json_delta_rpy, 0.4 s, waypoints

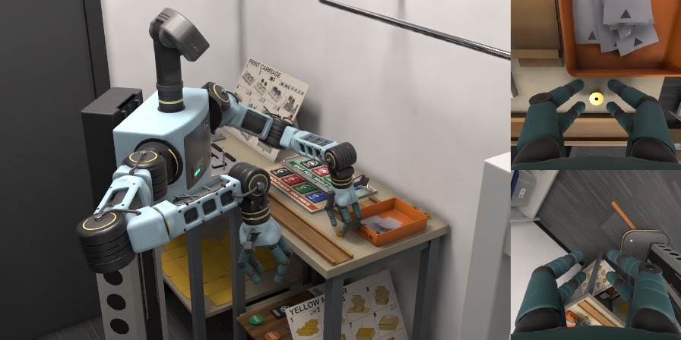R 364 -299 191, 17 0 -98, -98 0 -17, 30, tips 19 -23 131, 19 23 131, -19 23 131, -19 -23 131. L 468 219 26, 8 8 -99, 70 -72 0, 32, tips 19 24 131, 19 -24 131, -19 -24 131, -19 24 131. Base. Camera 636 -1456 1018, -22 87 -44, 97 24 -2

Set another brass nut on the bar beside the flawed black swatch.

{"right": {"position": {"x": 0.1, "y": 0.1, "z": 0.0}, "rotation": {"roll": 0.1, "pitch": 0.0, "yaw": 0.0}, "thumb": {"thumb_x": 0.0, "thumb_y": 0.1, "thumb_z": 0.0}, "index": {"index_x": 0.0, "index_y": 0.7, "index_z": 0.5}, "middle": {"middle_x": 0.0, "middle_y": 0.0, "middle_z": -0.1}, "ring": {"ring_x": 0.0, "ring_y": -0.6, "ring_z": -0.7}}, "left": {"position": {"x": 2.8, "y": 1.5, "z": -19.4}, "rotation": {"roll": 0.0, "pitch": 0.2, "yaw": 0.2}, "index": {"index_x": 0.0, "index_y": -0.5, "index_z": -0.1}, "middle": {"middle_x": 0.0, "middle_y": -0.7, "middle_z": -0.1}, "ring": {"ring_x": 0.0, "ring_y": 0.1, "ring_z": -0.1}}}
